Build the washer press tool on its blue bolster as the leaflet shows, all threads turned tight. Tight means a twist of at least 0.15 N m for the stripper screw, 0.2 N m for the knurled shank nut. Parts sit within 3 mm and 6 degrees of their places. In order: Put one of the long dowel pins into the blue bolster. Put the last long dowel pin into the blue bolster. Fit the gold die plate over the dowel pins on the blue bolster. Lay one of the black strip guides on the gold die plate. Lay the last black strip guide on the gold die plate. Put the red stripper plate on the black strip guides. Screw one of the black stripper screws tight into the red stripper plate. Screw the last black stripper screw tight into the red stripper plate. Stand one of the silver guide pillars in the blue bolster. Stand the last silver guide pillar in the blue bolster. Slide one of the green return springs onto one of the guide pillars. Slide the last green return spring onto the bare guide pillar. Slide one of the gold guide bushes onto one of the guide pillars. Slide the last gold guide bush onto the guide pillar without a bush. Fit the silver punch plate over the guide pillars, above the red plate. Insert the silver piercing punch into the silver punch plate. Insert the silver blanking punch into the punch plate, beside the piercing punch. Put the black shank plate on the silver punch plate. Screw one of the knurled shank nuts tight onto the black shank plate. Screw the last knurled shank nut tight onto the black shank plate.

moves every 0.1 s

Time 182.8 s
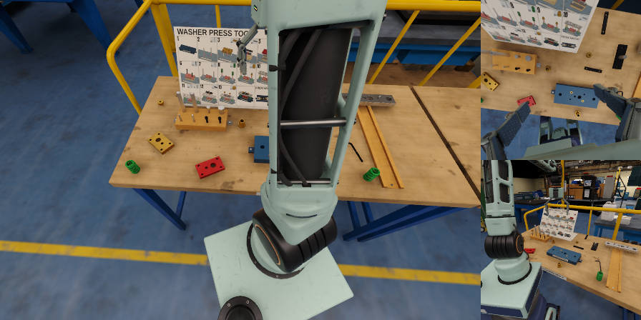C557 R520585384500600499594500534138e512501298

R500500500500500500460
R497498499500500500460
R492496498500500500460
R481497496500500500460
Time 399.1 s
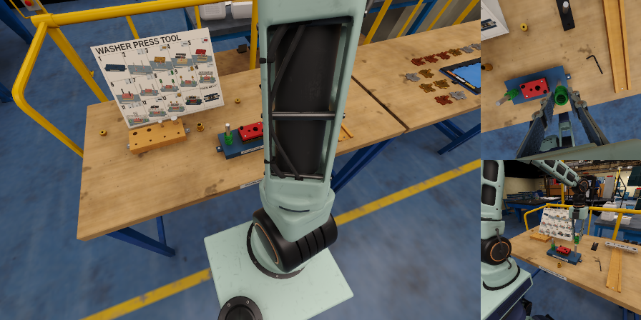C557 R534609380501600500594499534031e512503303

R496509500
R500504500
R500501500
hold
hold
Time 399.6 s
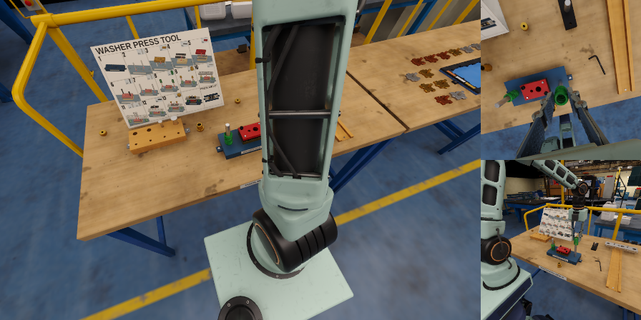C557 R534610380500600500594500534031e511503304

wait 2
R499501500
R499504501500500501500
R499507501
R500509500
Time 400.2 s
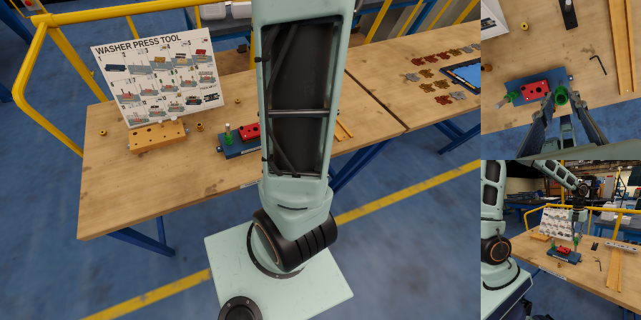C557 R533612380499600500594501534031e510504305

R500510499
R500511500
R500518500
R500525500
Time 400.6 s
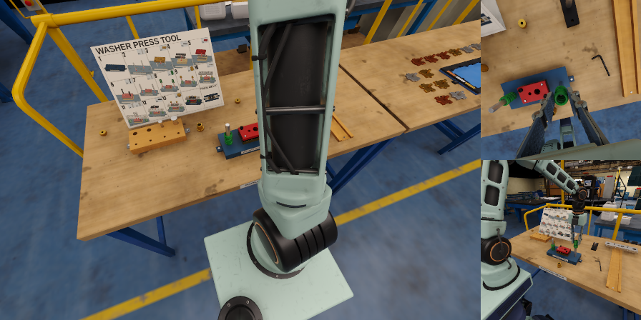C557 R533618380499600500594501534031e510505308

R500527500
R500527500
R500527500
R500526500
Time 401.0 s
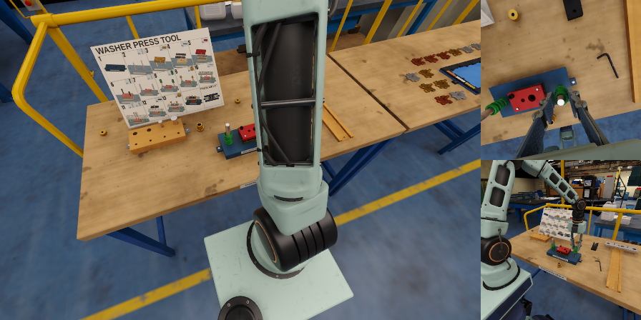C557 R533630380499600500594501534031e508508314

R500520500
R500515500
R500509500
R500504500
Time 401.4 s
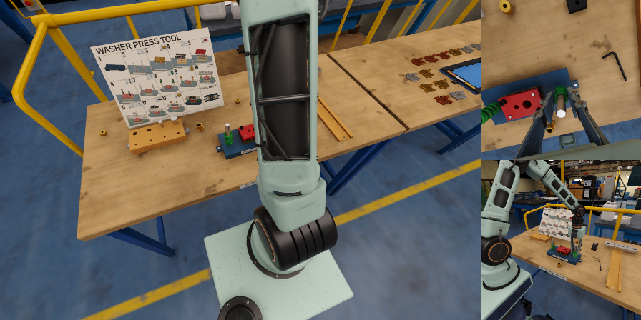C557 R533637380499600500594501534031e508511318

hold
R500502500
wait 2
R500501500500500500513
R500500500
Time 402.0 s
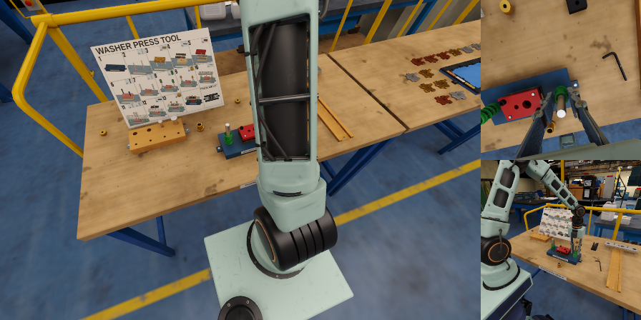C557 R533637380499600500594500535034e508511318

hold
hold
hold
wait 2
R500493500
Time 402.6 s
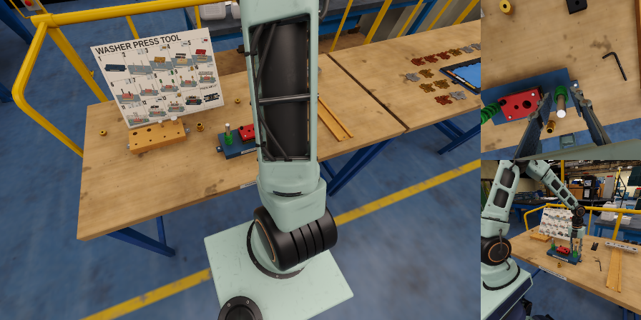C557 R533637380499600500594500534044e508511318

R500485500
R500472500
R498461500500499500506
R493453500
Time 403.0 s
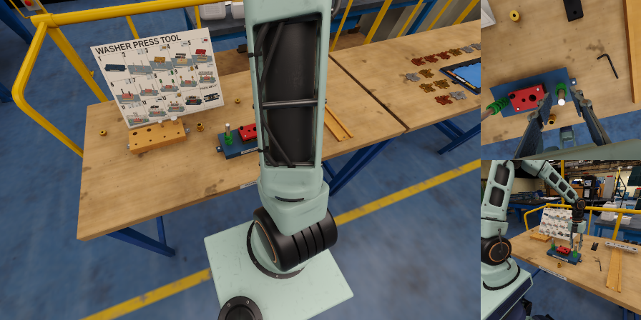C557 R533626380499600501594500535046e509507311

R486452500499498500500e499489476
R476455502499495500500
R467461503499492500500
R459470504499489500500
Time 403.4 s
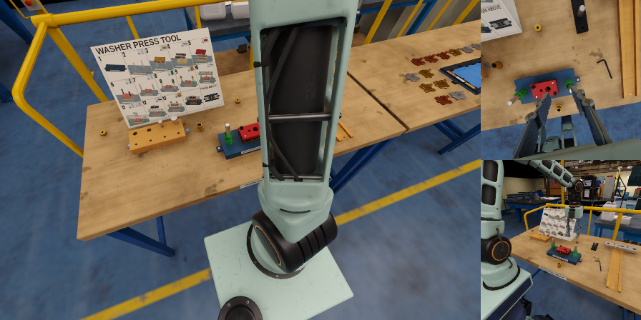C557 R524606381499600500591500541050e509502301

R452479505500486500500
R448489505500484500500
R448496504500482500500
R447499505500481500500
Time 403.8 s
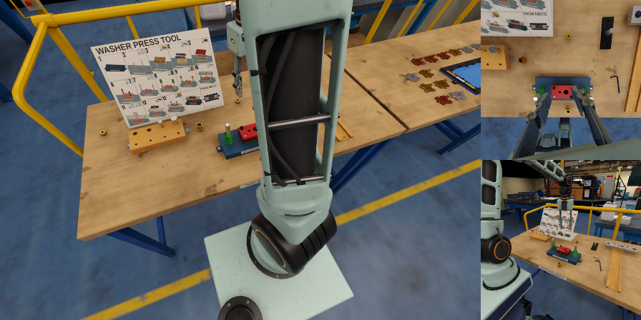C557 R502600383500600500579500561050e506503299

R446500505500481500500
R447503505500481500500
R448507505500482500500
R451515504500484501500
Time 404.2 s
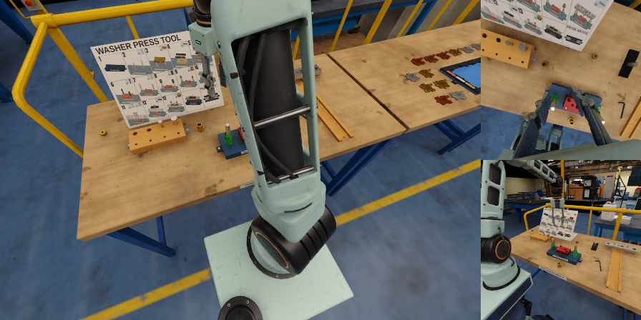C557 R479601385501600500558500581050e498506303

R455523504500487501500e477514512
R461533504500490501500
R468540503500493500500
R478545502501495501500
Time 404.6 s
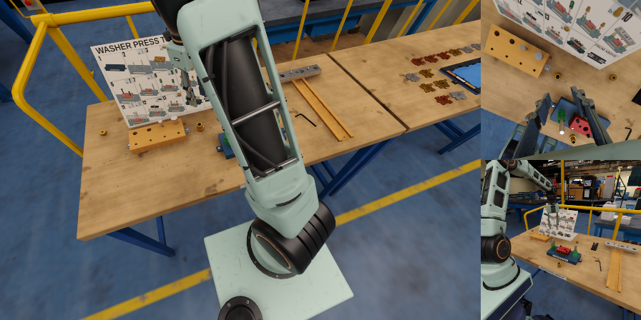C557 R462615386501600499545500590050e488513310

R485547502501497501500
R493543501
R496537500
R499527500
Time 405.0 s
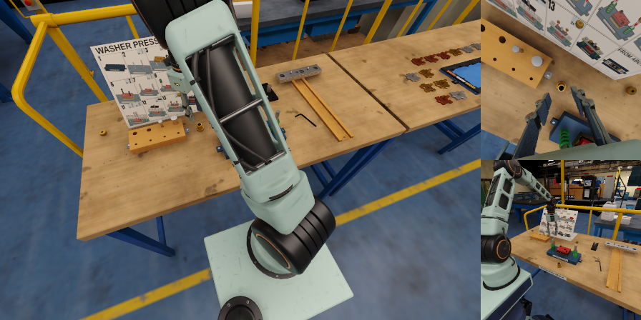C557 R457633387501600500542500591050e483519315

R500519500
R501511500
R500504500
R500501500
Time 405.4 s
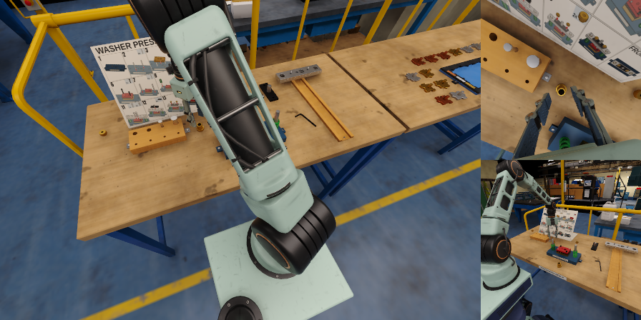C557 R457639387500600500542500591050e481521317

hold
hold
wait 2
R501503500
R502507500
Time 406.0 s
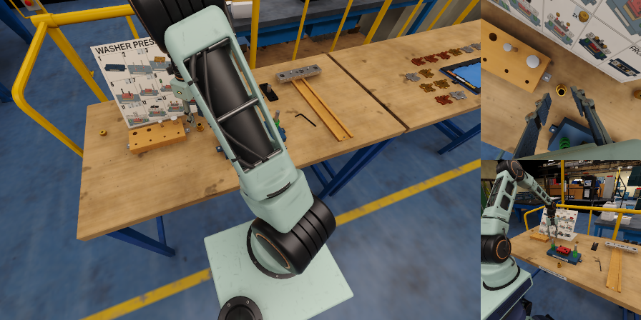C557 R457639387500600500542500591050e481521318

R502512500
R501516500
R501517500
R500514500
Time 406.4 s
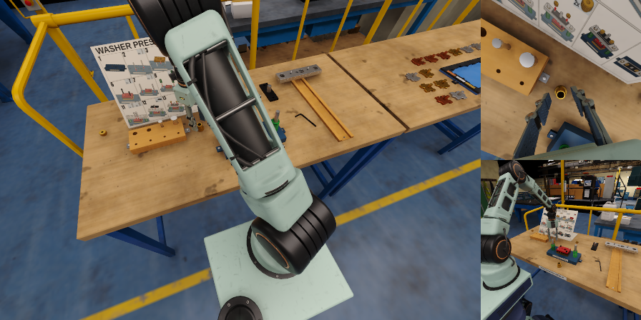C557 R458646387500600500542500591050e480523320

R500509499
R500505500
hold
hold
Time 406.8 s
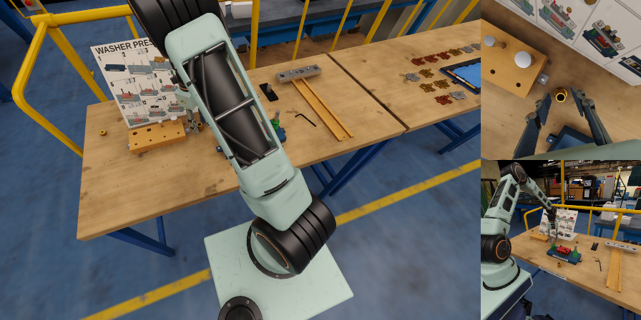C557 R458648387500600500542500591050e480525321

R500499500500500500464
hold
R500500500
hold
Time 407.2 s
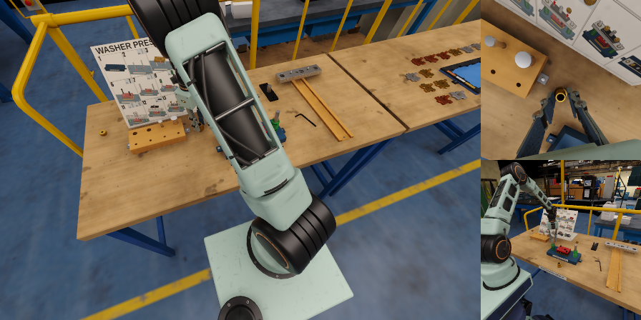C557 R458648387500600500542500591024e480524321

hold
hold
hold
hold
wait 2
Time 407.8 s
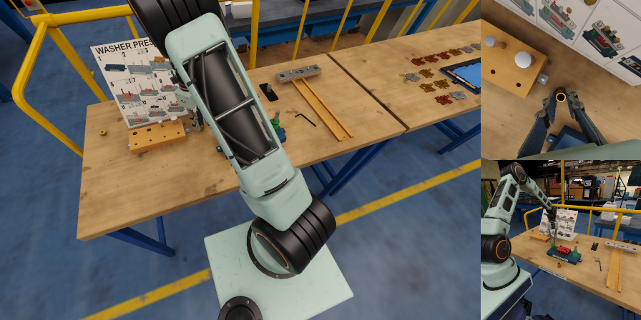C557 R458648387500600500542500591023e480524321

R500494500
R500485499e500494493
R501471499
R502460498
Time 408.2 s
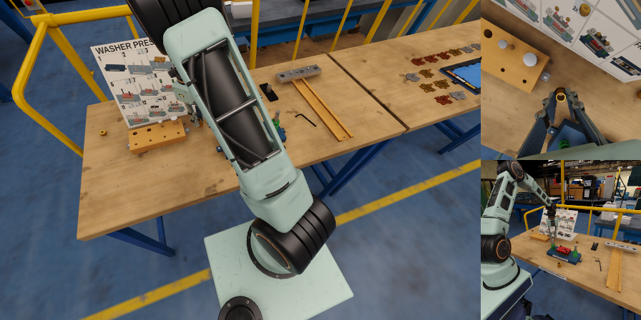C557 R458639387500600500542500591023e481522318

R505452497
R507449495
R513449490
R519455485
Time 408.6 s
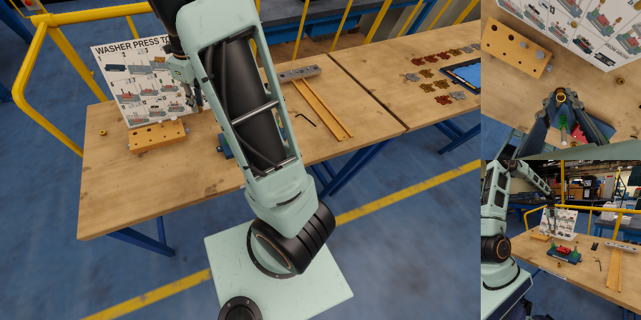C557 R463618383500600501542499591023e488512309

R527465479
R534475474
R539488470
R539498471
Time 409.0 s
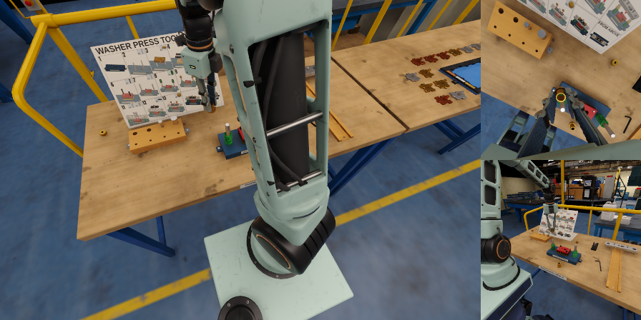C557 R478609372500600501542500591023e501503297

R535505474499499499500
R529507478
R518510486
R509512493
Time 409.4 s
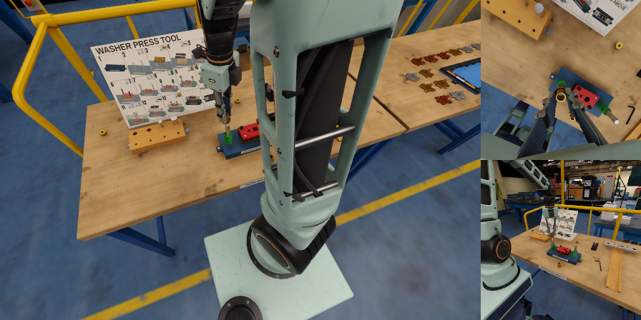C557 R488613364500600500541500591023e509499290

R503510498
R500505500
R500501500
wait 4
R500500500
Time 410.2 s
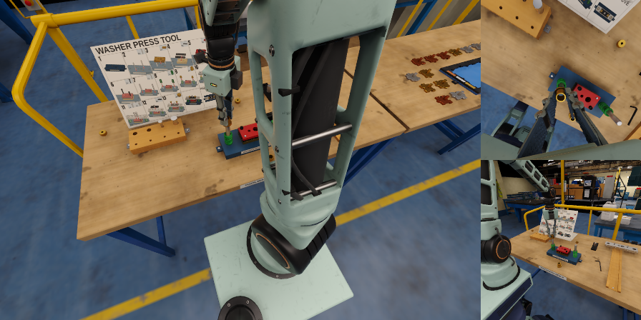C557 R489615363501600500541500591023e508500291

R501501501
R501502501
R501502501
R500502500
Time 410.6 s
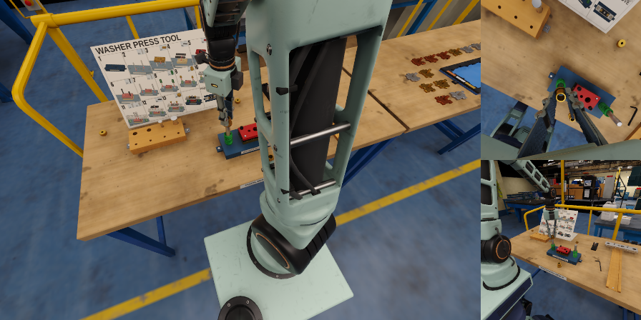C557 R489615364501600500541500591023e508500291

R500502500
R500502500
R500503500
R500504500
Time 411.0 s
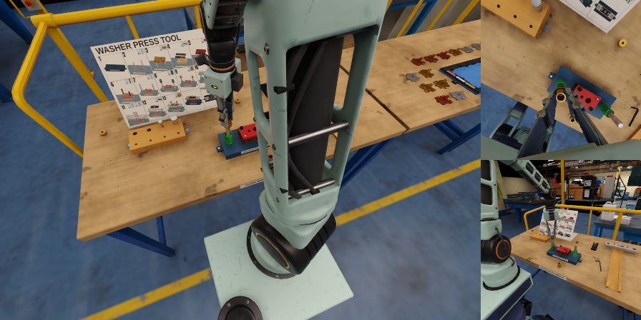C557 R489617364501600500541500591023e508500292

R500504500
R500504500
R500505500
R500506500
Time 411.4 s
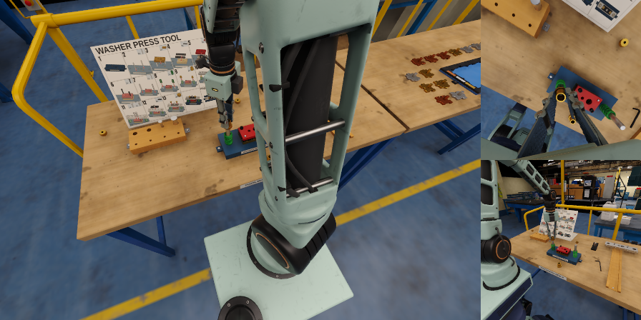C557 R489619364501600500541500591023e507500293

R500506500
R500505500
R500505500
R500505500
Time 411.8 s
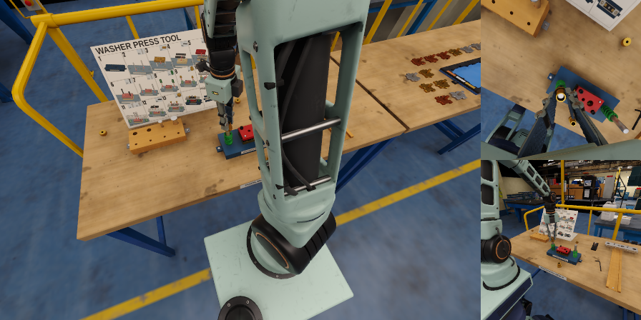C557 R489621364501600500541500591023e506501294

R500505500
R500505500
R500505500e494502502
R500505500
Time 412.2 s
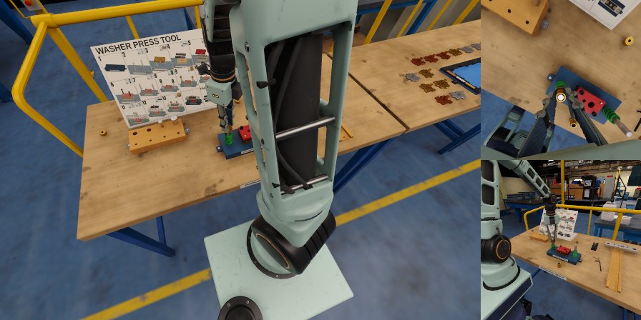C557 R489624364500600500541500591023e504501295

R500506500
R500506500
R500505500
R500505500
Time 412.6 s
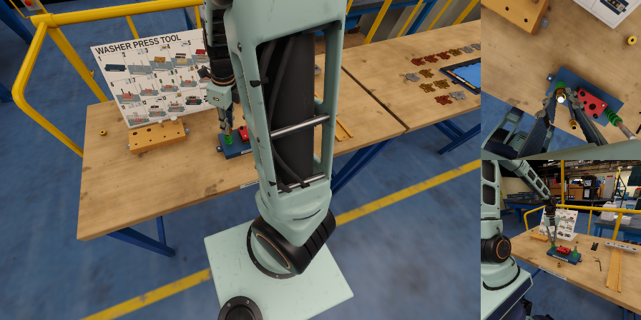C557 R489626364501600500541500591023e503502296

R500505500
R500505500
R500505500
R500504500
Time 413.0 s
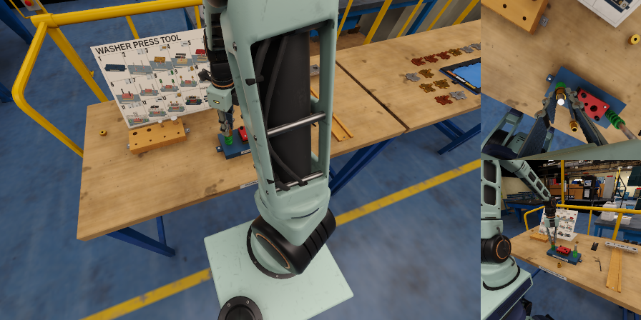C557 R489628364501600500541500591023e502503297

hold
hold
R500501500500500500513
R500500500
hold
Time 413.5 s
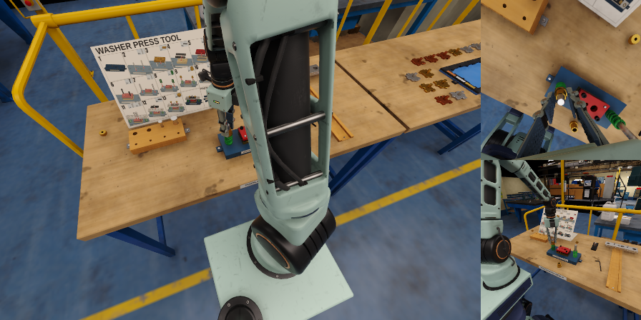C557 R489628364501600499541500591034e502503297

hold
hold
hold
hold
R500493500
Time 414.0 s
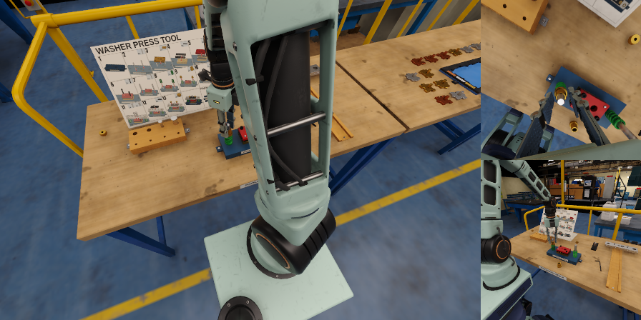C557 R489628364501600499541500591036e502503297

R501485500
R506473498500501500500
R513465494500503500514
R527468488500505500500
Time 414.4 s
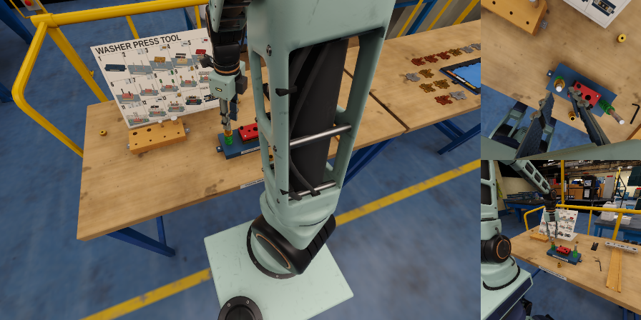C557 R493616362500600500544500590041e508500291

R540479483499506500500
R548490480499507500500
R550499479500507500500
R548509480500508500500
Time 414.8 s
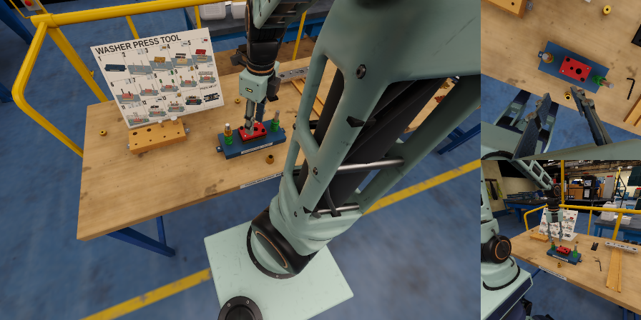C557 R514612354499600500553500585050e521497280

R544520482499508499500
R535533486499507499500
R524541490500506499500
R515542494500505499500
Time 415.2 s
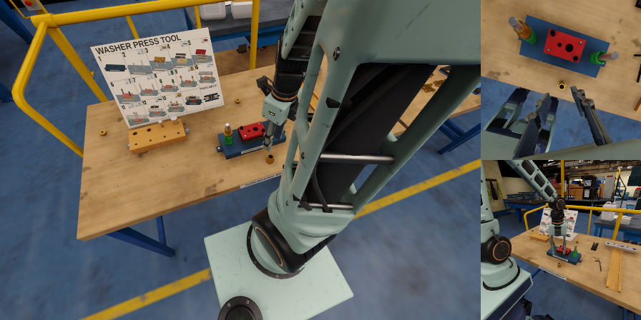C557 R527627348499600499562501579050e521497282

R507537498500504499500
R503529499
R501520500501501500500
R500511500
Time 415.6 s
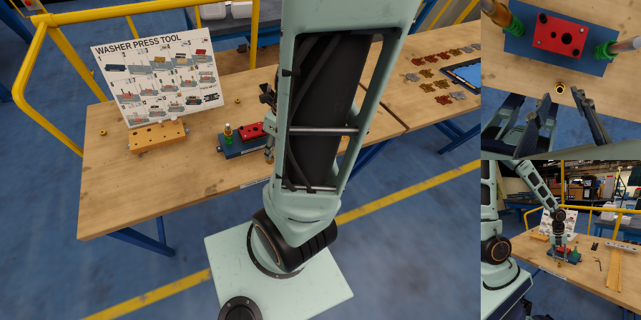C557 R529638347500600500564500577050e515500294

R499505500
hold
hold
hold
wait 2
